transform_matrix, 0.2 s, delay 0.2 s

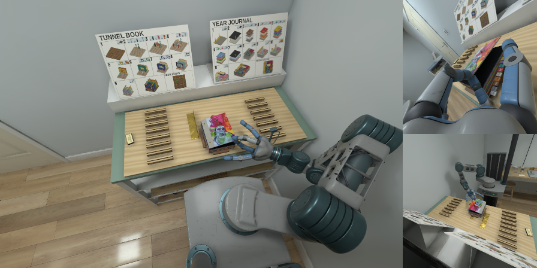R 344 -65 97, 60 79 -10, 3 -15 -99, 0, tips 0 -8 156, 97 0 156, 0 7 156, -98 0 156. Base. Head -10 58. Camera 8 151 735, 52 -9 -85, -17 -99 0
matrix: 0.798 0.030 0.602 0.344 -0.592 -0.146 0.793 -0.065 0.112 -0.989 -0.099 0.097; gripper: 0.000; thumb: 0.000 -0.008 0.156; index: 0.097 0.000 0.156; middle: 0.000 0.007 0.156; ring: -0.098 0.000 0.156
base: 0.000 0.000 0.000
head: -0.173 1.013

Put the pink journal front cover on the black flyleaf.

matrix: 0.798 0.033 0.602 0.343 -0.592 -0.145 0.793 -0.066 0.113 -0.989 -0.097 0.095; thumb: 0.000 0.017 0.137; middle: 0.000 -0.029 0.125; ring: -0.099 0.000 0.155
